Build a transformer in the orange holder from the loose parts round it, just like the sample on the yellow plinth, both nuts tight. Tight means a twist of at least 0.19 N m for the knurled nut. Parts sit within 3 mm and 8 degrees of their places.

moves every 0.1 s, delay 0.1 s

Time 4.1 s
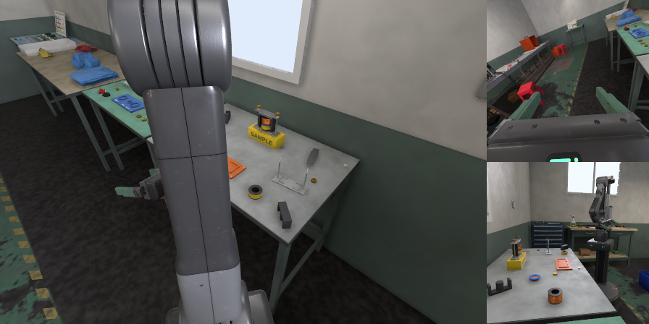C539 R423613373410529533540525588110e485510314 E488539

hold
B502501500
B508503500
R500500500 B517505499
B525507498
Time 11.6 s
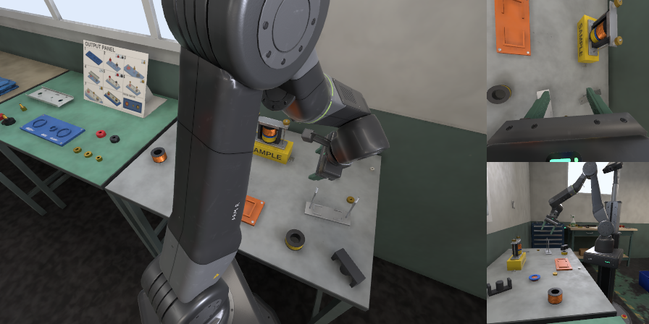C546 R559625366493587550531455583072e503510305 E473547

R533522478497503493500
R521530485498502495500
R510526492499501497500
R503517497
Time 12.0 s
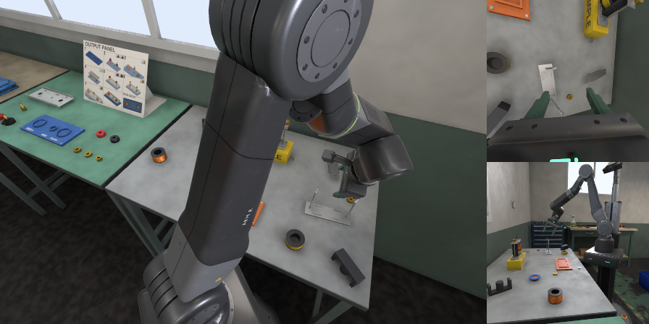C546 R571633358502588547530455584072e510513307 E473547

R499508499
hold
hold
hold
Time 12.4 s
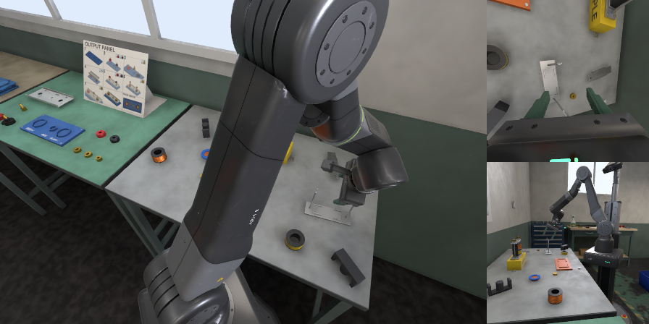C546 R572638357503589546530455584072e513515309 E473547

hold
hold
hold
R498499500
hold
R499499500
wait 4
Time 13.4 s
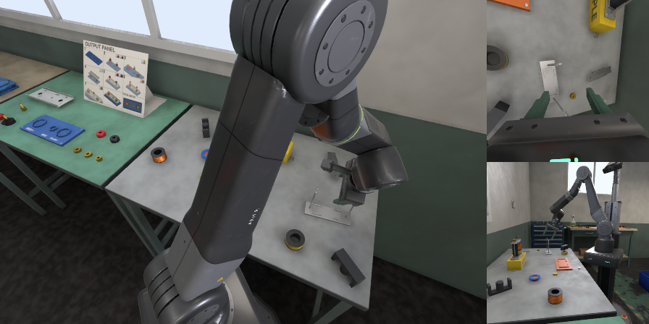C546 R572638357503589546530455584072e513514309 E473547

hold
R499503500498500500500
R499507500496500500500
R499512501492501500500
R499518501488501501500
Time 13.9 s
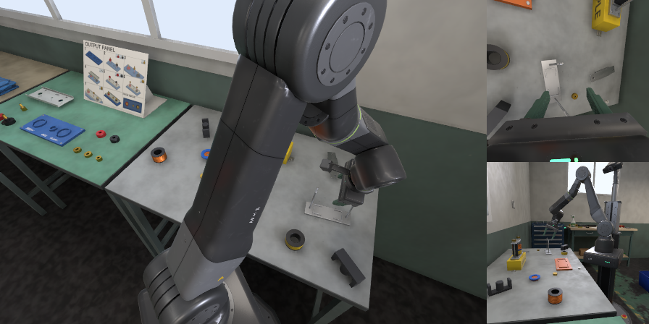C546 R572641357503591540531461587072e514516312 E473547

R499524500486500501500
R499527499484500501500
R499527500483500501500
R499527500483500500500
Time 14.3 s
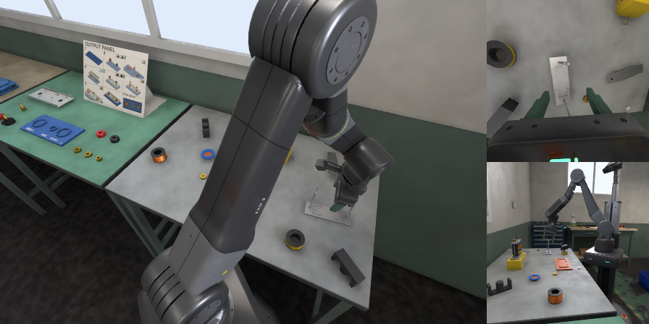C546 R572653357501598517531483594072e519522323 E473547

R499531500486500500500
R499535499489500501500
R499533499493500500500
R499526500
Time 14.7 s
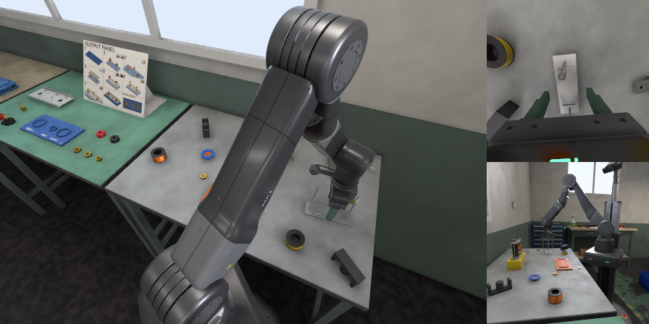C546 R572666357500600501531499595072e524529332 E473547

R499518499
R499512499
hold
R499501500
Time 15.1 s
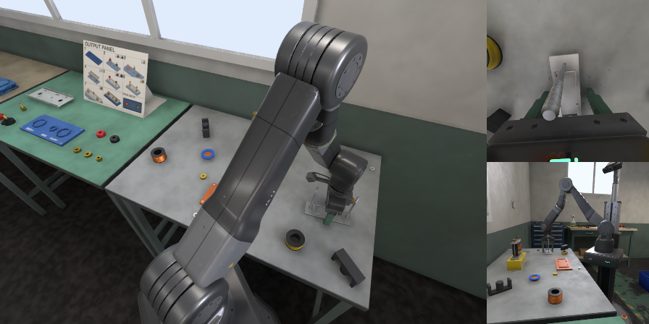C546 R572673357500600500531500595072e528535337 E473547

R500500500500500500460
R500500499500500500460
R499499499500500500460
R499499500500500500460
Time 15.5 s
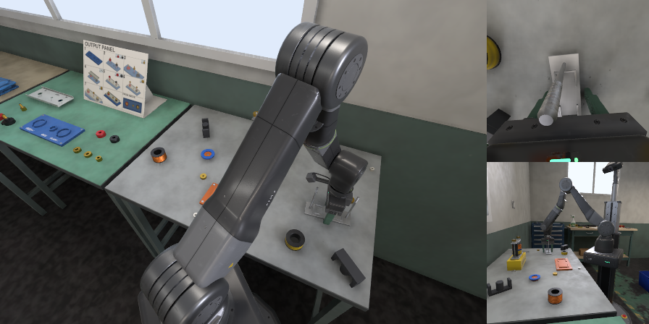C546 R572674357500600500531500595053e528536337 E473547

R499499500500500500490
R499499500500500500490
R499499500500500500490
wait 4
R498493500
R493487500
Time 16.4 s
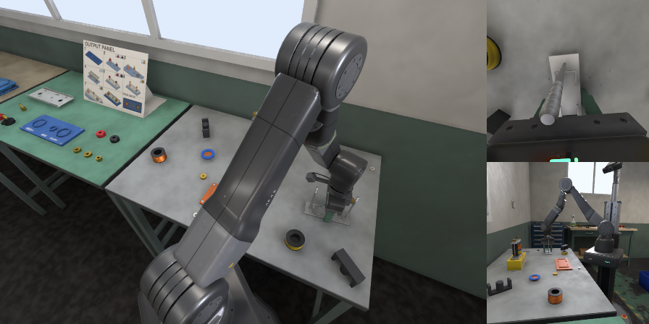C546 R572674357500600500531500595049e528536337 E473547

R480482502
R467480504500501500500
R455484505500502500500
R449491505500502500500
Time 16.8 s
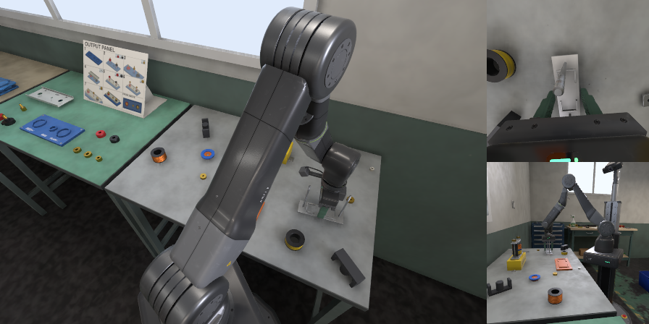C546 R564667358501600500532500595050e520529335 E473547

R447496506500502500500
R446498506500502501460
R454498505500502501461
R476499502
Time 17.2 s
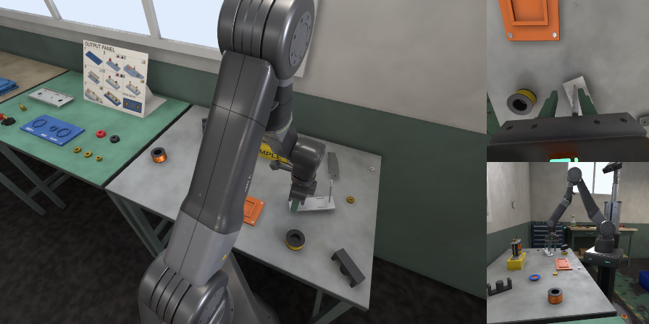C546 R541664361500600500535500594039e506523336 E473547

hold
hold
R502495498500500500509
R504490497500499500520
